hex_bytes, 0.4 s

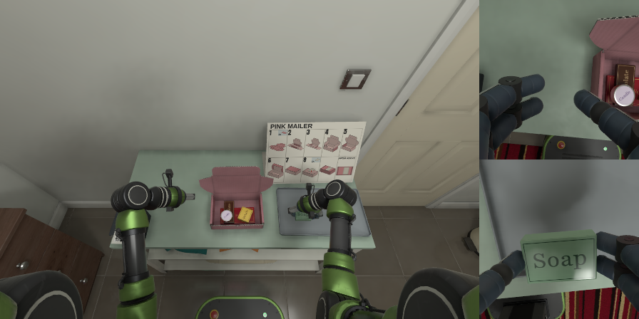R 254 893 349, 3 100 9, 100 -3 -2, 57, tips 0 -36 145, 12 37 147, -12 37 147. L -209 746 355, -1 90 44, 100 0 2, 26, tips 0 22 145, 12 -21 146, -12 -21 147. Base. Head 0 54. Camera 985, 0 82 57, 100 0 0

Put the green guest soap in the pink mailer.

8893B77537D183C822AB68008008008008008008008008007FF7FC801800800800CC6800800800800800800800800800800800800800800
